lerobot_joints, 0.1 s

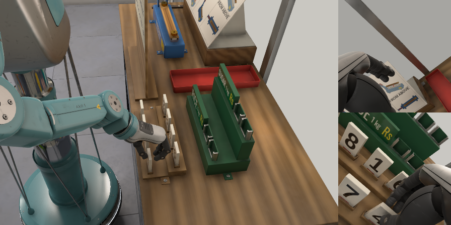R joints 0 66 -52 110 -4 -42 83, 311 -351 68, 0 0 -100, 100 -8 0, 14, tips 15 33 125, 21 62 125, 4 62 125. L joints 96 17 -73 103 61 -102 79, 462 23 497, 0 0 -100, -100 0 0, 96, tips 15 12 123, 21 -106 124, 4 -106 125. Torso joints 524. Base. Camera 206 -844 737, 20 67 -71, 97 -24 5
{"right_j1.pos": 0.3, "right_j2.pos": 66.3, "right_j3.pos": -52.3, "right_j4.pos": 110.3, "right_j5.pos": -4.3, "right_j6.pos": -41.7, "right_j7.pos": 82.8, "right_grip.pos": 15, "right_thumb_x.pos": 15.3, "right_thumb_y.pos": 33.1, "right_thumb_z.pos": 124.5, "right_index_x.pos": 21.0, "right_index_y.pos": 62.5, "right_index_z.pos": 125.2, "right_middle_x.pos": 4.2, "right_middle_y.pos": 62.4, "right_middle_z.pos": 125.0, "left_j1.pos": 95.9, "left_j2.pos": 17.0, "left_j3.pos": -73.4, "left_j4.pos": 103.3, "left_j5.pos": 61.1, "left_j6.pos": -102.0, "left_j7.pos": 78.6, "left_grip.pos": 100, "left_thumb_x.pos": 15.2, "left_thumb_y.pos": 12.0, "left_thumb_z.pos": 123.1, "left_index_x.pos": 21.2, "left_index_y.pos": -105.7, "left_index_z.pos": 124.2, "left_middle_x.pos": 4.1, "left_middle_y.pos": -106.2, "left_middle_z.pos": 125.3, "t1.pos": 524.4, "forward.pos": 0.0, "left.pos": 0.0, "turn_left.pos": 0.0}

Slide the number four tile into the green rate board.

{"right_j1.pos": 0.2, "right_j2.pos": 65.6, "right_j3.pos": -52.3, "right_j4.pos": 109.4, "right_j5.pos": -4.8, "right_j6.pos": -41.2, "right_j7.pos": 82.8, "right_grip.pos": 6, "right_thumb_x.pos": 15.3, "right_thumb_y.pos": 38.1, "right_thumb_z.pos": 124.5, "right_index_x.pos": 21.0, "right_index_y.pos": 57.5, "right_index_z.pos": 125.2, "right_middle_x.pos": 4.2, "right_middle_y.pos": 58.4, "right_middle_z.pos": 125.0, "left_j1.pos": 95.9, "left_j2.pos": 17.0, "left_j3.pos": -73.4, "left_j4.pos": 103.3, "left_j5.pos": 61.1, "left_j6.pos": -102.0, "left_j7.pos": 78.6, "left_grip.pos": 100, "left_thumb_x.pos": 15.2, "left_thumb_y.pos": 12.0, "left_thumb_z.pos": 123.1, "left_index_x.pos": 21.2, "left_index_y.pos": -105.7, "left_index_z.pos": 124.2, "left_middle_x.pos": 4.1, "left_middle_y.pos": -106.2, "left_middle_z.pos": 125.3, "t1.pos": 524.5, "forward.pos": 0.1, "left.pos": 0.1, "turn_left.pos": 0.0}
